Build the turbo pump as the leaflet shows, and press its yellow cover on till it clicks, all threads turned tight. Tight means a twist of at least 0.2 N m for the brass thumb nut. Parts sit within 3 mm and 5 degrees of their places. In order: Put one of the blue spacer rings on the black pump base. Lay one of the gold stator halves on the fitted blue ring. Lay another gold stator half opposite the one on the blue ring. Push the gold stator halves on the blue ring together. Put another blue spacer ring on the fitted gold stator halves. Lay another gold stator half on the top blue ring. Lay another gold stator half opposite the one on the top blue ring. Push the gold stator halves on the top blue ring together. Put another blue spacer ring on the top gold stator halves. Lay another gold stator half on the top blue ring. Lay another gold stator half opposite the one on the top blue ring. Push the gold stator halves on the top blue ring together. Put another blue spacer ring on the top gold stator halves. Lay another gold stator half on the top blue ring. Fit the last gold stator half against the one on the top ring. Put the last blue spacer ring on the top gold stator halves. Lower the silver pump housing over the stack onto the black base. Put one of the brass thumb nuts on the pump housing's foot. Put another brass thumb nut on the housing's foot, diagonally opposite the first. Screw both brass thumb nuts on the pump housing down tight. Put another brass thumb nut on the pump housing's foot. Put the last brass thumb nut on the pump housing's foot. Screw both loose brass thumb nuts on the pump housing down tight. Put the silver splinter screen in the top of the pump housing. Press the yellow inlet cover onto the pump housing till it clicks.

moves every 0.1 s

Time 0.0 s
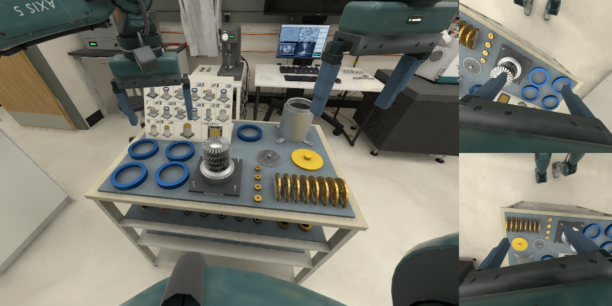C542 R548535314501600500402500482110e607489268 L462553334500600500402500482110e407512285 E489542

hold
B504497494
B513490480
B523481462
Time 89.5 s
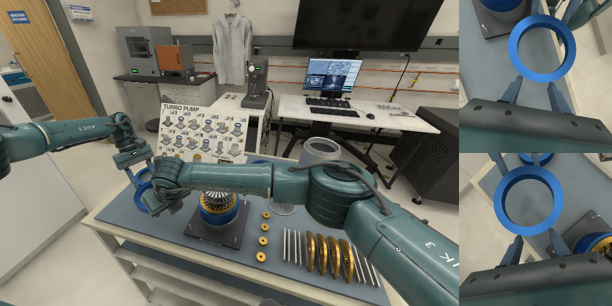C535 R453609334470590532572500569052e541550296 L430607357531590469428500430052e396540303 E511534

R513456504 L527460492e502482500
R520460504 L534464492
R527468504 L541471491
R532476503 L547479491497501497500
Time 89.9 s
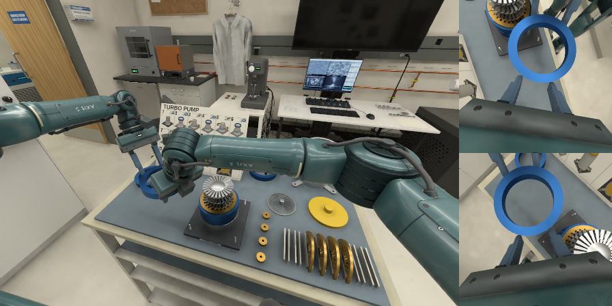C535 R464594333469590532572500569052e553542298 L441592356531590469428500430052e397533304 E511534

R536483503 L551486491
R539489502 L553492491
R540494502 L554497490e520496512
R538497502 L553501490e521498512
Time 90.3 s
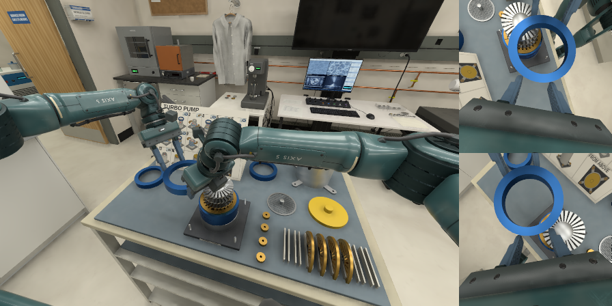C535 R482590332469590532572500569052e572540296 L459588355531590468428500430052e404530308 E511534

R534499502 L549503490e522500513
R529501502 L544504491e520502511
R523502503 L537505491e517503509
R517501503 L532504492e515502507
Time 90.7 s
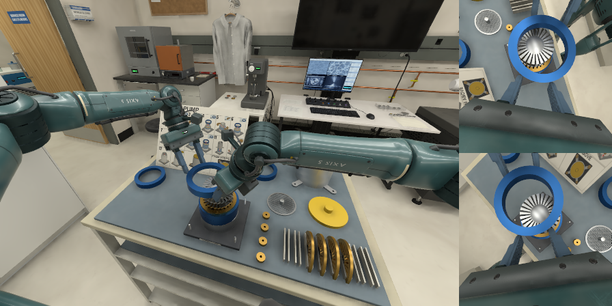C535 R498591331469590532573501569052e586541291 L475589354531590468428500430052e412530312 E511534

R510499504 L524503492
R503499504 L518502492
R498498505
L510500493
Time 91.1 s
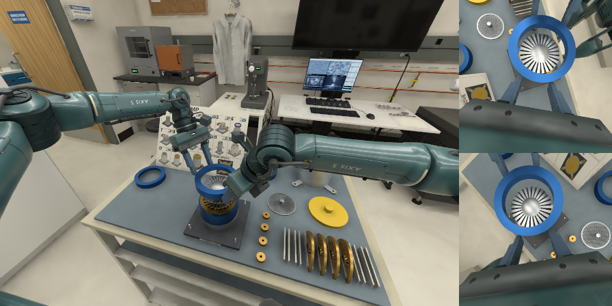C535 R503592330469590532573501569052e591542289 L479590353531589468428500430052e415530314 E511534

hold
hold
R494496505
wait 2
R495500505 L509504493
R495506505 L509510493
R495513505 L509517493
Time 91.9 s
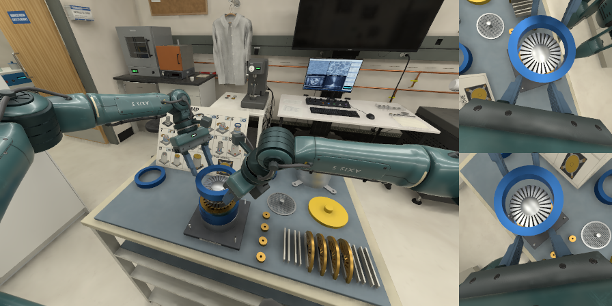C535 R503594330469590532573500569052e591543289 L480592353531589468428500430052e415531314 E511534

R494517505e497509501 L509521493
R494519505e497510501 L508523493
R494520505e497510501 L508524492
R494518505e496513501 L508522493
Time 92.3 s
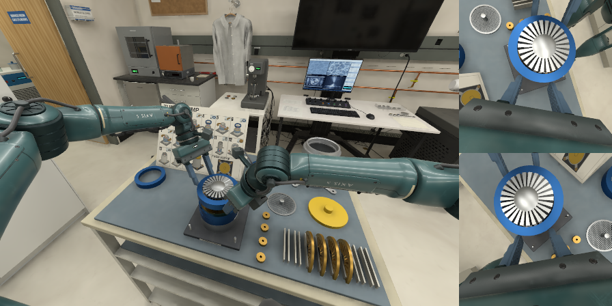C535 R503604330469590531573501569052e591547289 L480602353531589468428500430052e415535315 E511534

R494513505e496510501 L509518493
R494509505 L509513493
R494505505 L508509493
R494502505 L508506493
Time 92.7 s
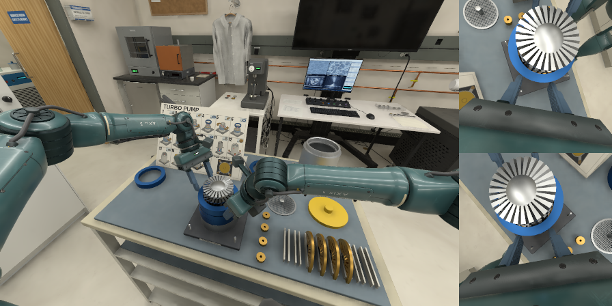C535 R503610330469590532573501569052e590550289 L480608353531589468428500430052e416538315 E511534

R494501505 L508505493
L509503493
hold
R494499505
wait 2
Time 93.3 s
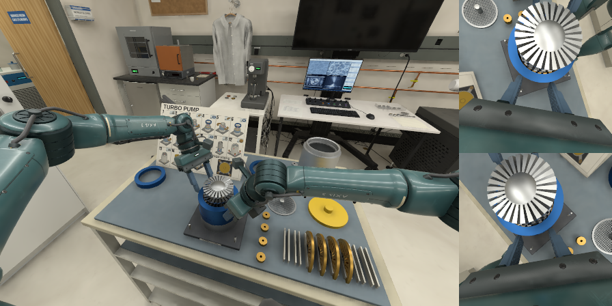C535 R503611330469590532573500569052e590551289 L480609353531589468428500430052e416539316 E511534

R497498502 L506501495
R501496499502499502469 L502499499498501498469
R508494493501500501500 L495495506
R518493487500502501500 L489488512500502499500
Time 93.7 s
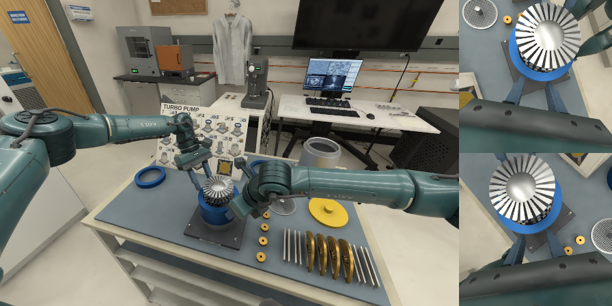C535 R504609329468589533572500569038e593550288 L479608354532588466428500431037e417539316 E511534

R534497485495507501500 L486474515503505500500
R547501486491512500500 L488463513506508500500
R552503485490515500500 L497464503508509500500
R553503485490516499500e533495472 L507470491508509500500e493478494
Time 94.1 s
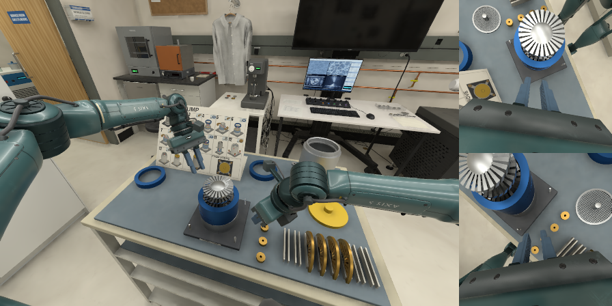C535 R523609322473592528583507556021e607550278 L475594359529591470421506439021e416533314 E511534

R552503486490516499500e530493471 L519478478507510500500
R552503486490516499500e527493470 L528485470507510501500
R553503486490516498500e526495468 L533488465507510501500
R552503486491515497500 L534488464506510501500
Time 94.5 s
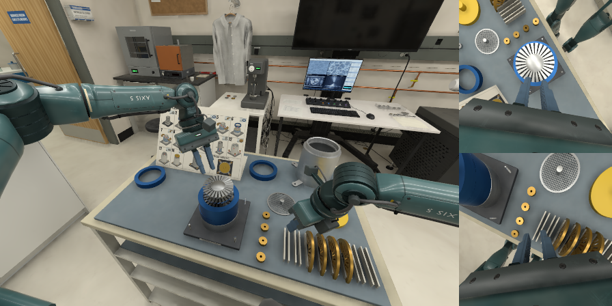C535 R546610316480596520594513532021e620547265 L486586347524594477412511453021e414525312 E511534

R553503486491516497500 L535487463506510501500
R552503486492516497500 L535488464507510501500
R553503486492517497500 L535491465507510501500
R553503486492517496500 L536495468506510501500e525485503
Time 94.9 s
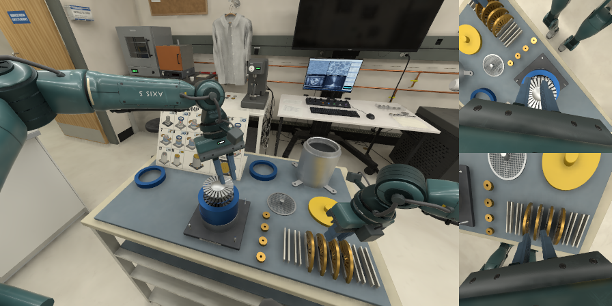C535 R570611309488599511599511506021e628546250 L501581331519597484406514468021e420519313 E511534

R553503486493517496500 L538500472505510501500
R552503486493516496500 L540505476506511502500
R546502488494514496500 L541512480506511502500
R539502490495512496500 L542517484506510502500
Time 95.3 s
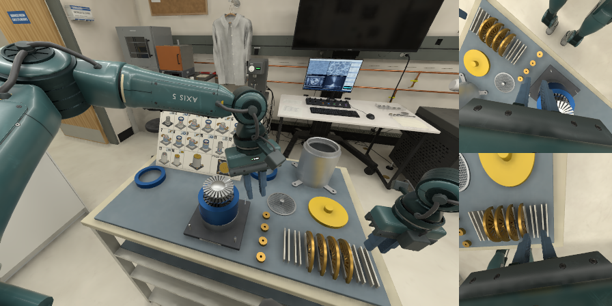C535 R592612303496600503598505481021e632546237 L518584319514598490402513486021e437516315 E511534

R526502493497509497500 L542521489505510502500e548504502
R516501496498505498500e501496496 L543524490505511502500
R508500498499502498500 L545526491506511502500
R502499500500501499500 L544526492506510503500
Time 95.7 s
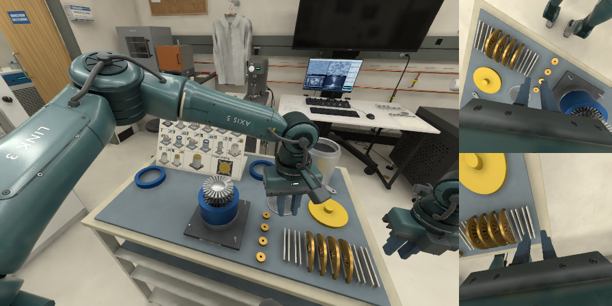C535 R600613300500600500596500472021e632545234 L537594314510599496401510503021e460519315 E511534

L543526492505510503500
L542528492505511503500
L533533495506510503500
L522536499505510503500
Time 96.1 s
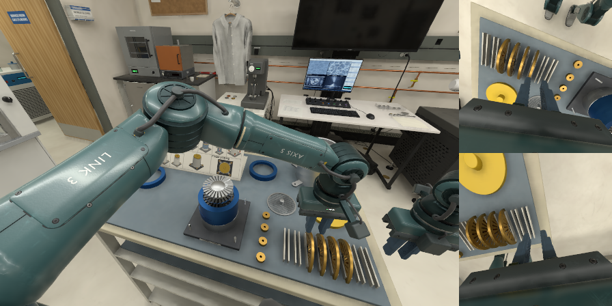C535 R600613300500600500596500472021e632545234 L555607311504600503402504519021e481529310 E511534

L511533502504508502500
L503527503503506502500
L499515502
hold
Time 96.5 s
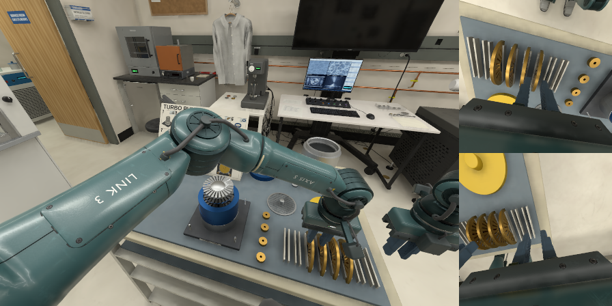C535 R600613300500600500596500472021e632545234 L558619311501600506404500528021e487536307 E511534

hold
hold
L500500500
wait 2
L500504501
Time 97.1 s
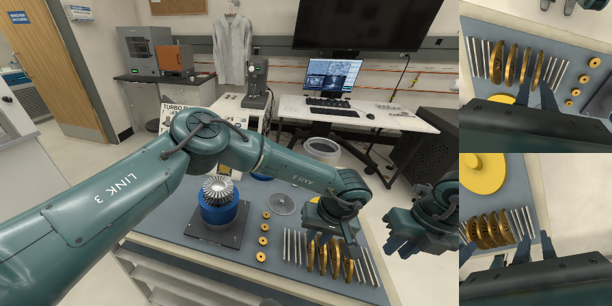C535 R600613300500600500596500472021e632545234 L558618311502600507404500528021e487536307 E511534

L499508501
L499511501e497511502
L499512501e498513502
R500500500 L499511501e498513502
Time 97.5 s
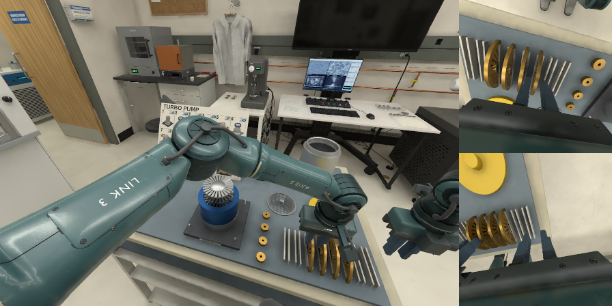C535 R600612300500600500596500472021e632545234 L557623312502600506404500528021e486540308 E511534

L500508500500500500479e500511501
L500505500
hold
hold
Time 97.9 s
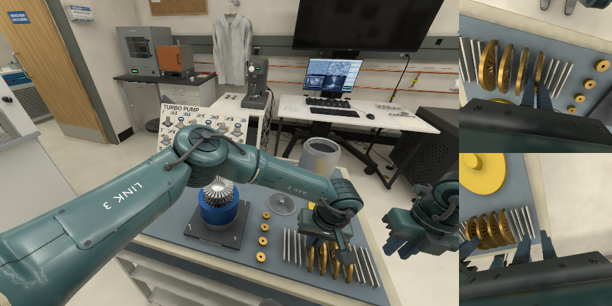C535 R600613300500600500596500472021e632545234 L557625312502600506404500528007e486543308 E511534

hold
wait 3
L500499500
L500493500
R499500500 L500486500
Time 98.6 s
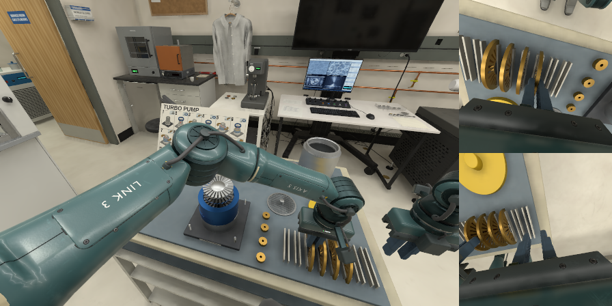C535 R600613300500600500596500472021e632545234 L557623312502600506404500528006e486542308 E511534

R495501501 L500475499
R489504503 L498466499500498499500
R480507506 L489467498498492495500
R471509509 L478474497495484491500
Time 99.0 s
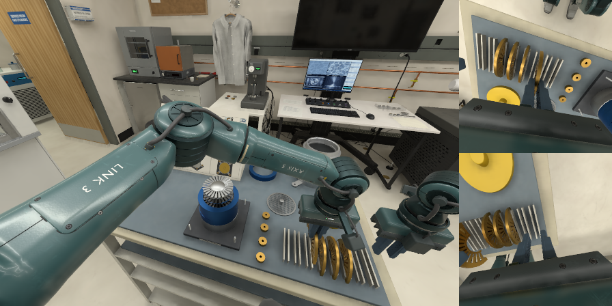C535 R593615303500600500596500472021e631546238 L554610311507600505402505519006e480534311 E511534

R466510510 L468481496493477488500
R467510509 L463486495491474487500
R476508506 L461488494488472487500
R486504504 L461488494486472487500
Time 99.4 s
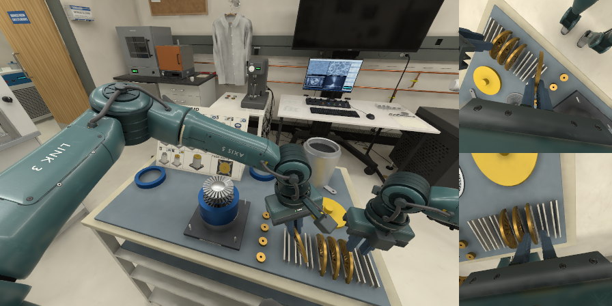C535 R581619306500600500596500472021e628548249 L538604309526597496406524477006e456529318 E511534

R493502502 L461488494485472487500
L460488494484473488500e434501496
L460488495482473489500
L460489497481474490500
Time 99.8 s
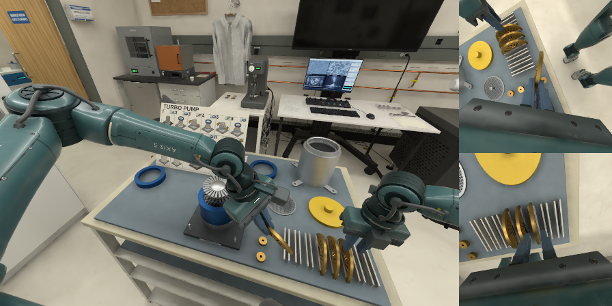C535 R580619306500600500596500472021e627548250 L520597307546588488429528435006e426529317 E511534

L459492499480475490500
L459493502479476490500
L460494504477478491500
L459495505476479492500
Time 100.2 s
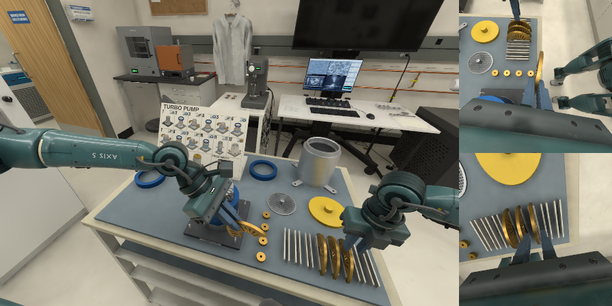C535 R580619306500600500596500472021e628548250 L502594308563575480461508408006e398538306 E511534

L458497507475479492500
L459497509474480492500e464514463
L460498512472482493500e472508467
L462499513472484494500
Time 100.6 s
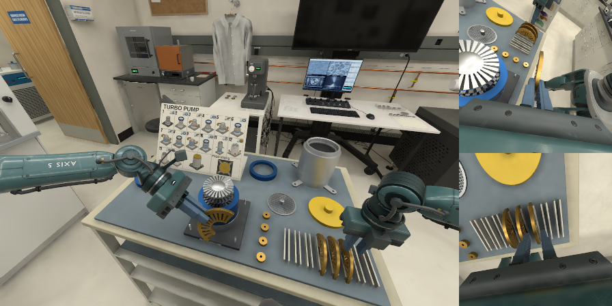C535 R580619306500600500596500472021e628548250 L484593313578557474489472405006e381544289 E511534

L464501516471485494500
L465502519471486494500
L465502522470488494500
L466503523469489495500
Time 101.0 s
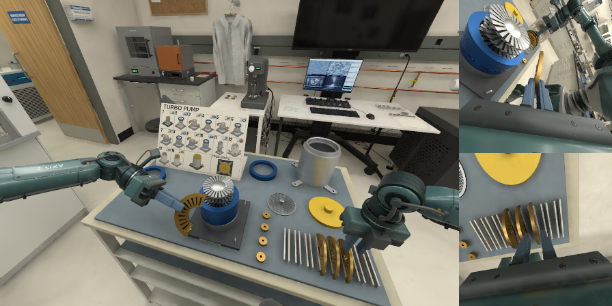C535 R580619306500600500596500472021e628548250 L468594322588537469502432427006e377548283 E511534

L470504525469491496500
L475504528468492496500
L481504532467494496500
L488505535468496496500e527514532
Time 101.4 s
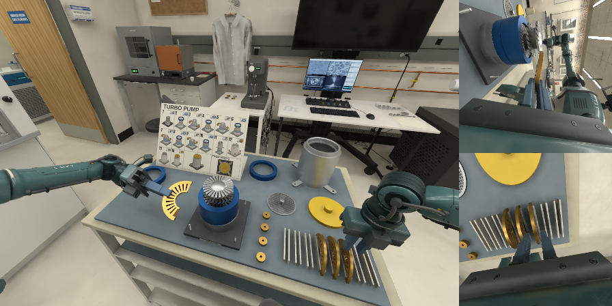C535 R580619306500600500596500472021e628548250 L458596335593515465503405469006e382552290 E511534

L497506536471497496500e533516534
L505507533476498497500
L515511524485499499500
L522512515493500500500
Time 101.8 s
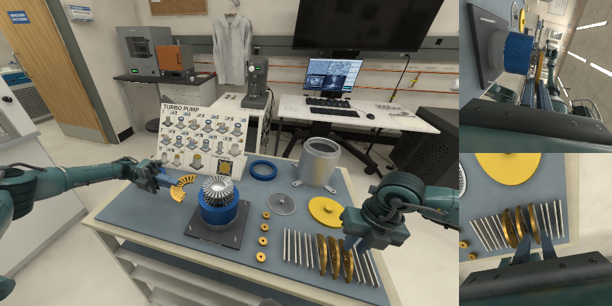C535 R580619306500600500596500472021e628548250 L461600348594501465500400499006e397560302 E511534

L521510508
L515507505
L507503502
L502501500
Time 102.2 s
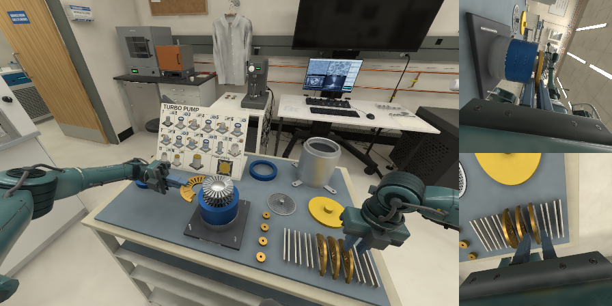C535 R580619306500600500596500472021e628548250 L466602349594500465500400500006e402563305 E511534

hold
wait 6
R500503500 L504501500500500499500
R500507500 L508503499
R500511501 L511503497
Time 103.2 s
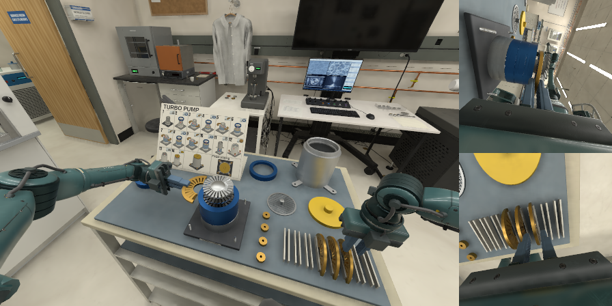C535 R580621306500600500596500472021e627549250 L468603349594500465500400500006e403564306 E511534

R500512501 L513501496
R501511500 L515500496
R501509500500500500479 L515500496
R500504500 L510501497
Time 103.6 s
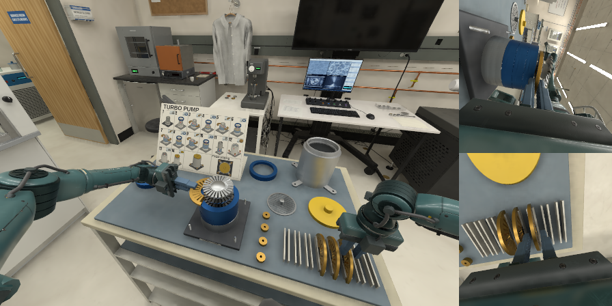C535 R581625306500600500596500472017e627551251 L474603347594500465500400500006e403564306 E511534

L504502499499500500510
L501502499499501500509
R500500500 L500501500
hold
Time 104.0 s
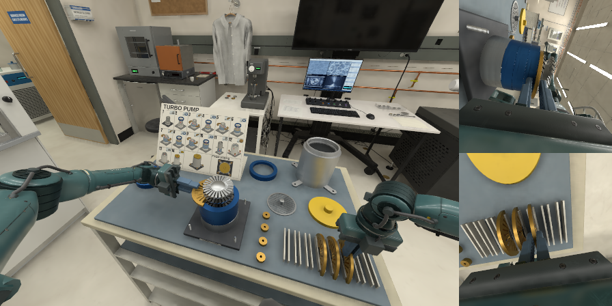C535 R580626306500600500596500472007e627551251 L476604347593500464500400500015e404564306 E511534

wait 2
R500499500 L499500500
R500494500 L492500503
R500487500e502492498 L485500506
R500476500e502487498 L486499505
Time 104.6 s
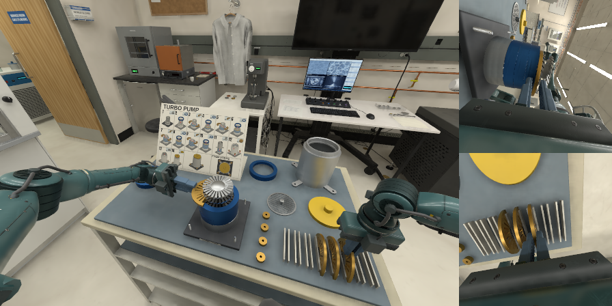C535 R580623306500600500596500472007e627549251 L472604348593500464500400500015e404565306 E511534

R500467499500500501500 L491497502
R499463499501500505500 L493491495e490490496
R497465500502500509500 L495487490e484486492
R494472502503500513500 L501491491e489491494
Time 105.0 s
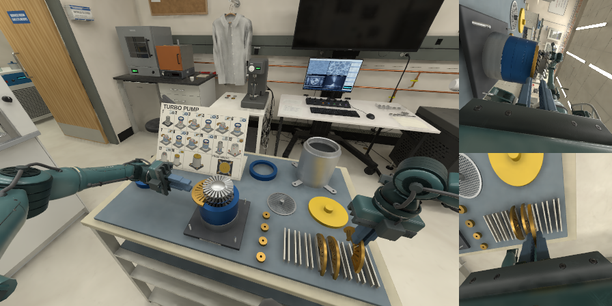C535 R580608306492600502596508472007e629544246 L469600347593500464500400500015e400561304 E511534

R490479504504500516500 L507497495
R485487507505500517500 L510500497500500500500
R479492509505500517500 L511500497
R475497511505500517500 L511500497
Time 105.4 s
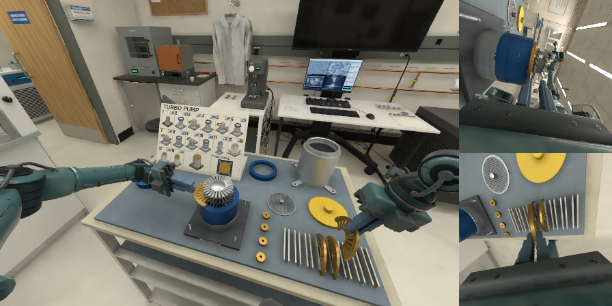C535 R573601309468594509591533473007e631545241 L473600345593500464500400500015e399561304 E511534

R473500512506500518500 L512500497
R473501512506500518500 L510501497
R472501512505500518500 L508501498
R472500512505500517500 L505500499
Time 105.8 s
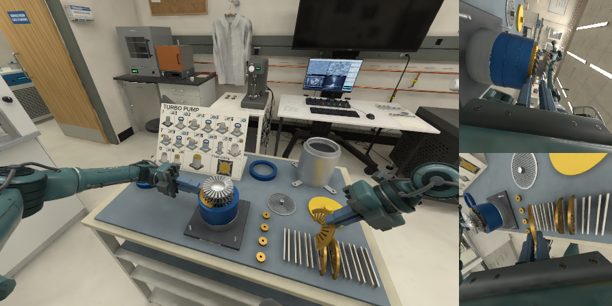C535 R561602315444581516578558477007e630549242 L477600343593500464500400500015e399561304 E511534

R472500512505500517500 L501500500
R473499512505500518500 L497499501
R473500512506500518500 L493499502
R474500512506500517500 L491499502
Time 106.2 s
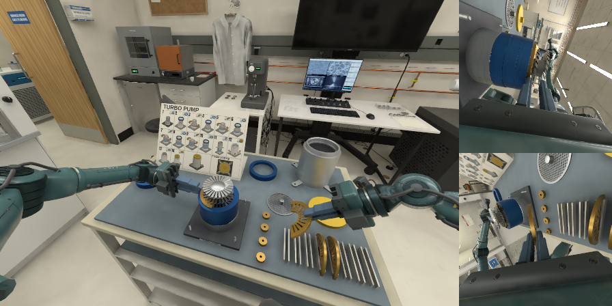C535 R549602320425562522560578483007e628556245 L476600344593500464500400500015e399561304 E511534

R474499512505500517500 L491500502
R474499511505500518500
R474499511505500518500
R474499512505500517500
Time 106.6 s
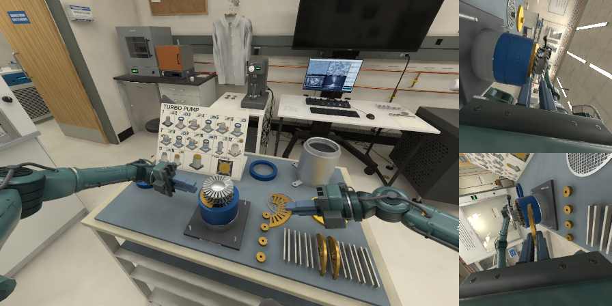C535 R537601325411538526536593489007e624567248 L474600344593500465500400500015e399561304 E511534

R474498512505500517500
R475498511505500518500
R476499511505500517500
R476502510504500514500
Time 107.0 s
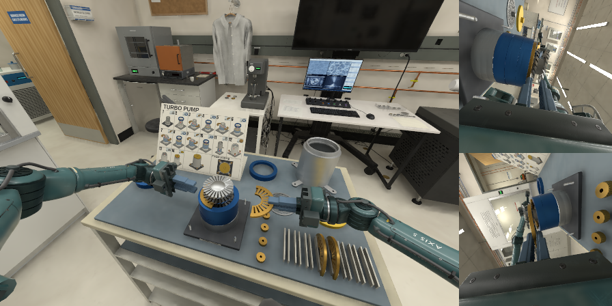C535 R525601330404511527511599497007e615582252 L474600344593500464500400500015e399561304 E511534

R476505509503500511500
R479507507502500507500e482517508
R485508505
R492505502
